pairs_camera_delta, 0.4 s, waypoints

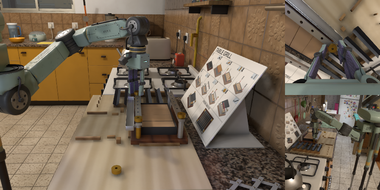R -21 -21 934, -2 94 33, -68 -25 69, 33. Base. Camera 401, 1 -94 -34

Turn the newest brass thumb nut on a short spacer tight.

position x=+1 y=+0 z=+1 rotation rx=+1.1 ry=-53.8 rz=-19.0 | base forward=+0 left=+0 turn_left=+0.0
